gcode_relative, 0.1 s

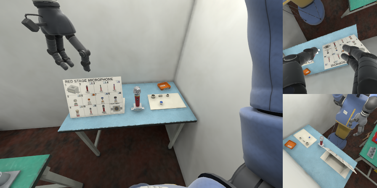R 560 182 1228, 1 -1 -100, 47 88 0, 76, tips 0 -50 176, 15 48 178, -15 48 178. Base. Camera 138 -17 1391, 75 -14 -65, -18 -98 0

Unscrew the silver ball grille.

G91 G1 X-0.2 Y-0.4 Z0.1 A0.0 B0.0 C0.0 S76.3
M100 (base) 0.2 1.7 -0.4
